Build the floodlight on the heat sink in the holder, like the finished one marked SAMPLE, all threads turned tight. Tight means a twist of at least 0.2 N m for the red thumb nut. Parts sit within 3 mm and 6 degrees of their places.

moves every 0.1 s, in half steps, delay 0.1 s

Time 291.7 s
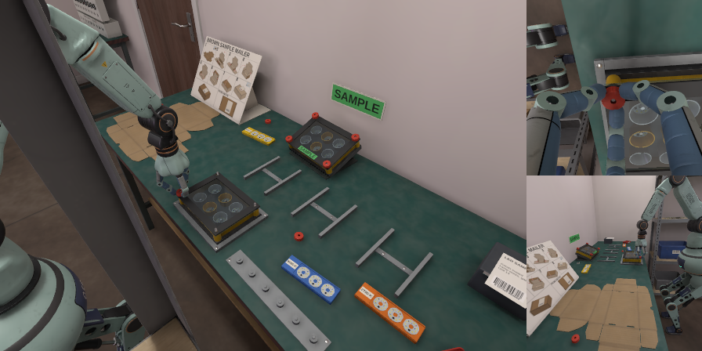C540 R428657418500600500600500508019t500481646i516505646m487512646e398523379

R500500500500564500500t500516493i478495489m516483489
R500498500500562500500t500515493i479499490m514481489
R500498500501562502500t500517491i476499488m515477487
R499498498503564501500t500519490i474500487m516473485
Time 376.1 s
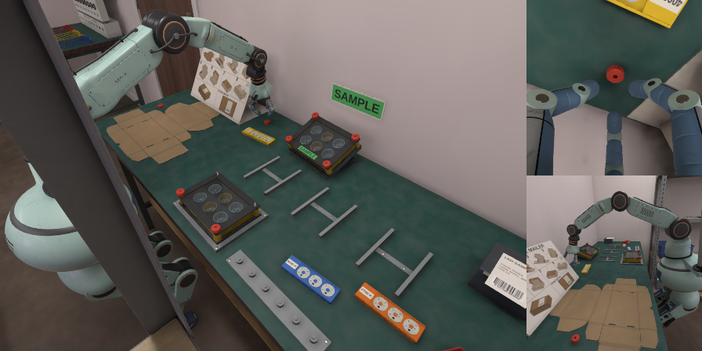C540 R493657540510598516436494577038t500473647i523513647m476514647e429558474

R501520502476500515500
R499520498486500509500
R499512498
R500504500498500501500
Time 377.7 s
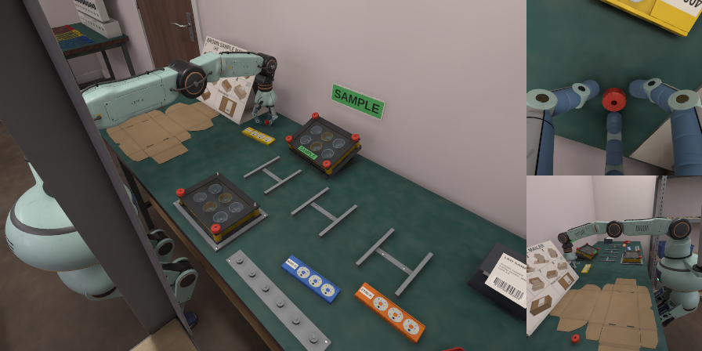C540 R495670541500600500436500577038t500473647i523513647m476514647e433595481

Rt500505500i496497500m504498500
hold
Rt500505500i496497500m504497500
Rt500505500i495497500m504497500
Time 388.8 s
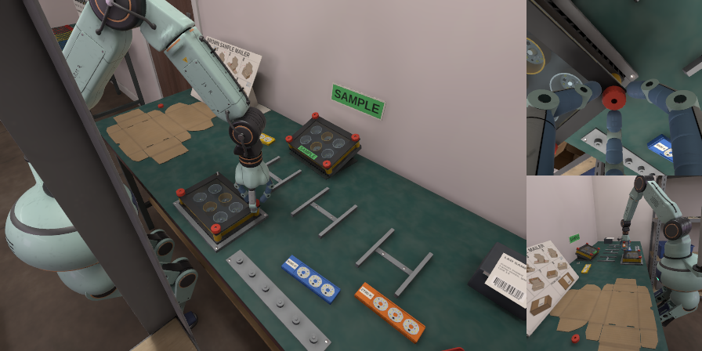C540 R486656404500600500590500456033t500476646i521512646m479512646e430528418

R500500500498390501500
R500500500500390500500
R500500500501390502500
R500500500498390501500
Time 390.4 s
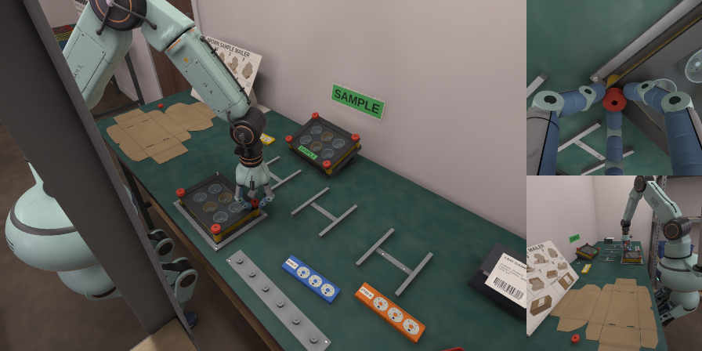C540 R486656404500600500412500547023t500481646i517510647m482510647e430528418

Rt500501499i497498498m504498498
R500502500500508500500t500505497i492495495m510495495
R500502500500546500500t500508496i488493494m514492494
R500500500500588500500i489494494m513493494
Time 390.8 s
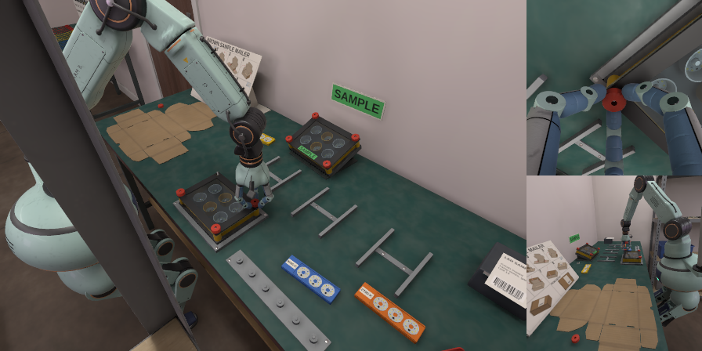C540 R486656405500600500420500560021t500482646i516508646m483510646e430528418

R500500500500606500500t500508497i488494495m513492494
R500500500500610500500t500510496i486494493m514491493
R502500499500610500500t500511495i484493492m515490492
R502500499500610500500i483492491m516489491
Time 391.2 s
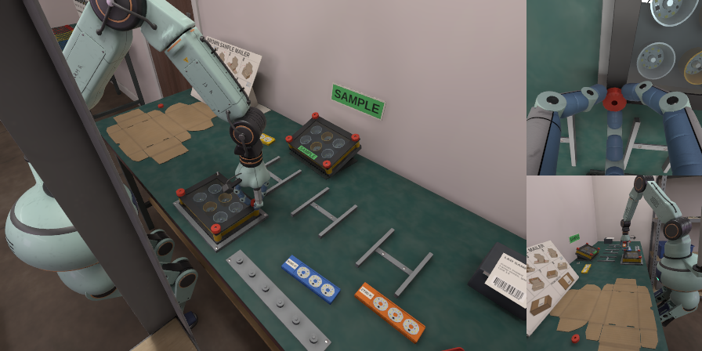C540 R486656405500600500478500598020t500483646i516508646m484510646e430528418

R500500500502610499500m515489491
R502500499502610499500
R501500497500610500500
R502500499500610500500
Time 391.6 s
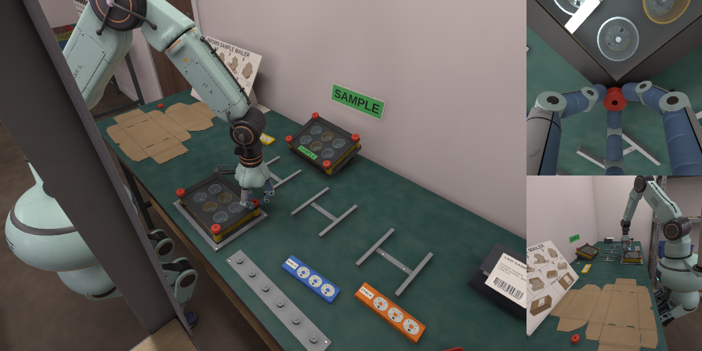C540 R485657405500600500558500581020t500483646i516508646m485510646e430528418

R502500499500612500500
R501500497500610500500
R501500497501608497500i482494491m514490492
R501500497501612497500
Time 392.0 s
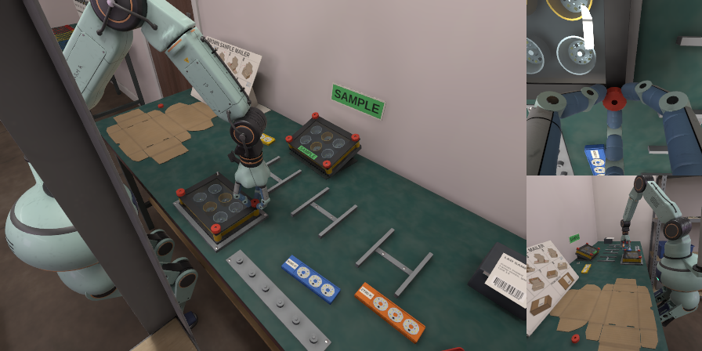C540 R486657405500600500599500511019t500482646i516508646m485509646e431529418

R501500497500610500500
R501500497500610500500
R501500497502610499500
R499500498502610499500
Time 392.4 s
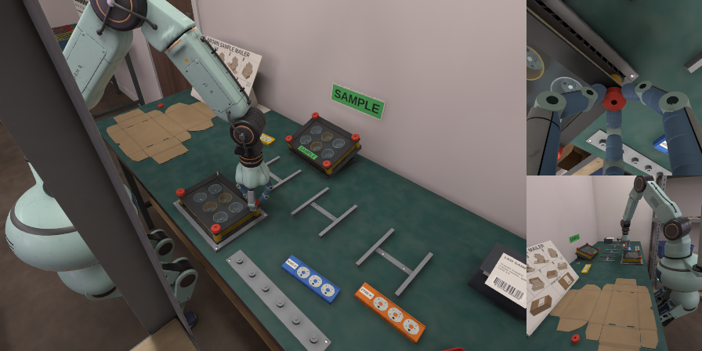C540 R486657405500600500575500433020t500482646i516508646m485509646e431528418

R499500498500610500500
R499500498500610500500
R499500498500610500500
R499500498500610500500
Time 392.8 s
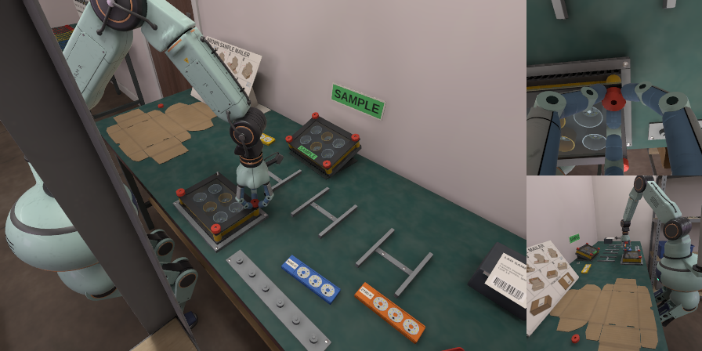C540 R486657405500600500501500400019t500482646i515508646m484508646e431528418

R499500498500612500500
R499500498500612500500
R499500498500610500500
R500500500500610500500t500509496i488496494m511493494
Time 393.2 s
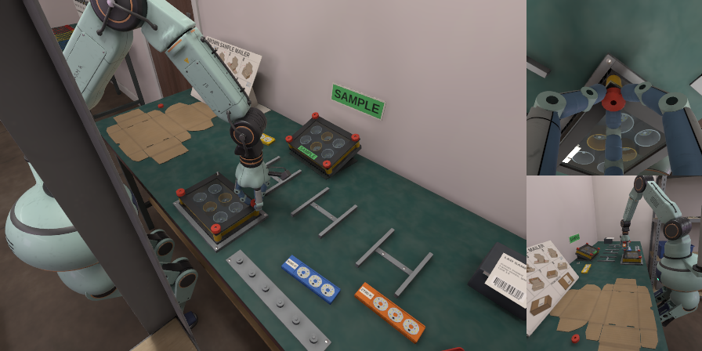C540 R486657405500600500426500433019t500482646i515508646m484508646e431529418

R500500500499610498500t500503498i496498498m504497498
R500500500499594498500t500499500i501500500m500501500
R500500500500518500500t500496500i503501500m498501500
R500500500500436500500t500495500i504502500m497502500
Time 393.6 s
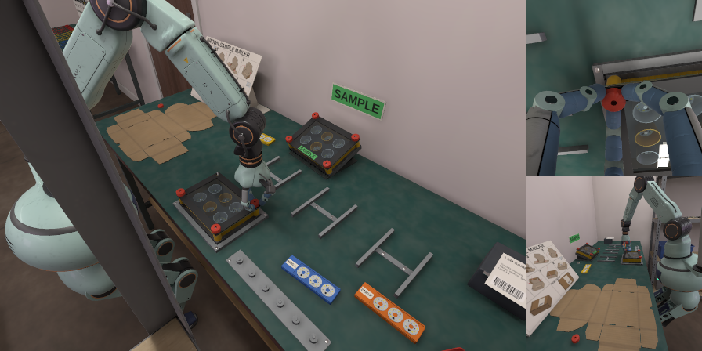C540 R486657405500600500400500496022t500481646i516509646m482510647e430528418

R500500500500396500500
R500500500500388500500t500499500
R500500500498390501500t500499500i502501500m499501500
R500500500498390501500i502501500m499501500
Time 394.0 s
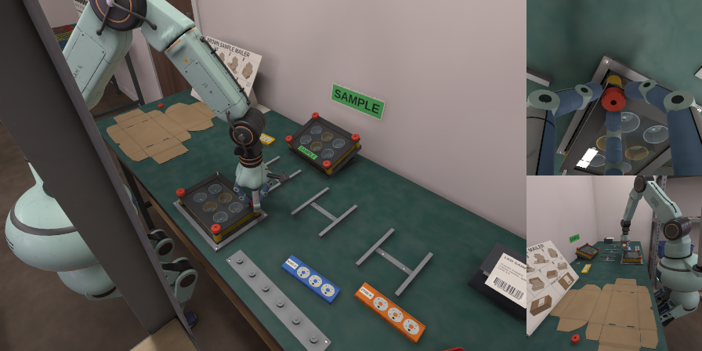C540 R486657404500600500430500429029t500477646i519511646m480511647e430528418

R500500500500390500500i501501500
R500500500500390500500t500499501
R500500500498390501500
R500500500498390501500i501501500
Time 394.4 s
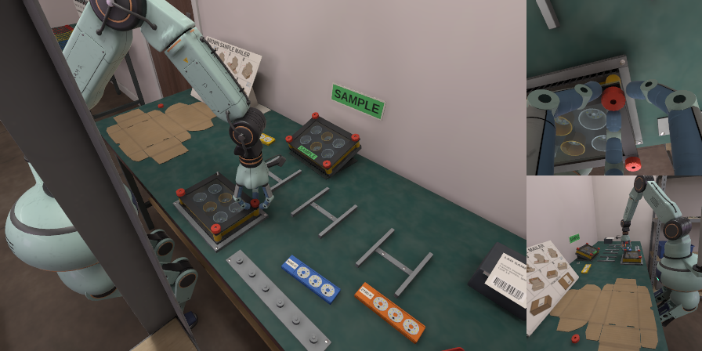C540 R486657404500600500506500400032t500476646i521511646m479512647e430528418

R500500500500390500500
R500500500500390500500
R500500500498390501500
R500500500498390501500
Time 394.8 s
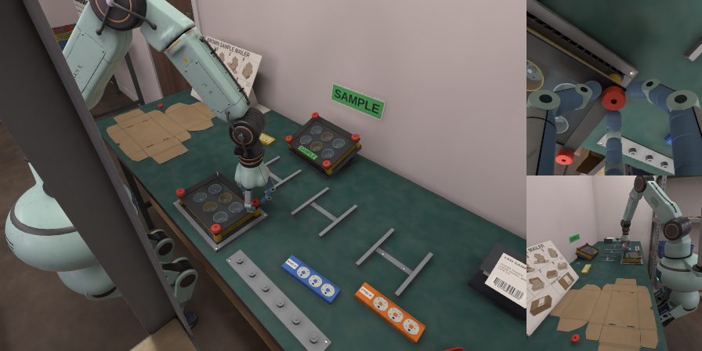C540 R486657404501600500578500438033t500475647i521512646m479512647e430528418

R500500500501390502500
R500500500501390502500
R502500499498390501500
R500500500498390501500
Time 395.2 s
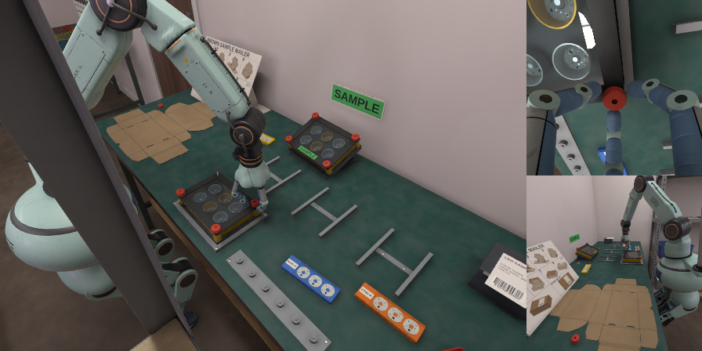C540 R486657404500600500599500516033t500475647i522512646m479512647e431528418

R500500500500390500500
R500500500500390500500
R500500500498390501500
R500500500498388501500
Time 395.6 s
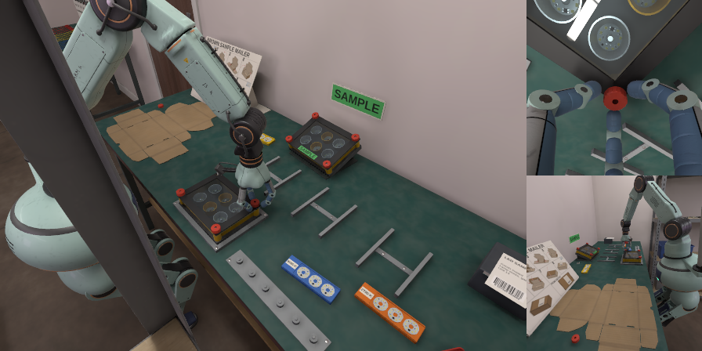C540 R486657404500600500554500584033t500475647i522512646m479512647e431528418

R500500500500388500500
R500500500500392500500
R500500500500392500500
R500500500498390501500t500506500i496498500m505498500
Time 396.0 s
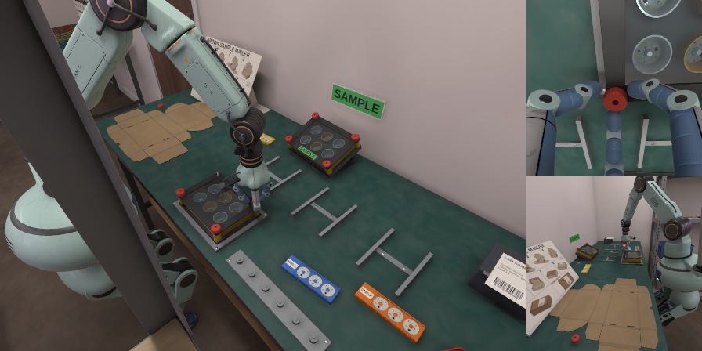C540 R486657404500600500474500596033t500475647i522512646m479512647e431529418

R500500500498390501500
R500500500500398500500t500506500
R500500500500436500500t500506500i496498500
Rt500506500m500500499
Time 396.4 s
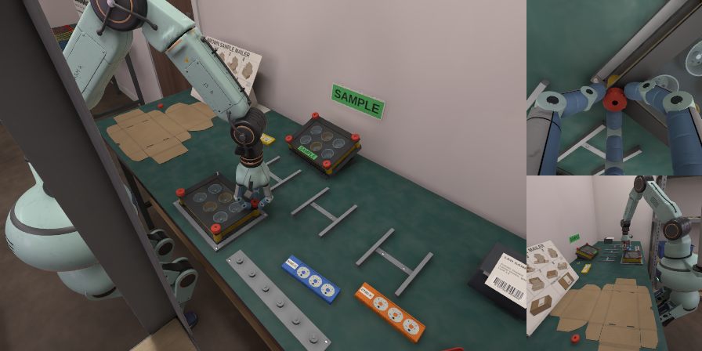C540 R486657404500600500414500551024t500481647i518510646m482510647e431529418

Rt500501499i496498500
Rt500504498i497498499m505497498
R498502501500508500500t500509495i491494495m512493495
R498502501500546500500t500511495i489493494m514492494
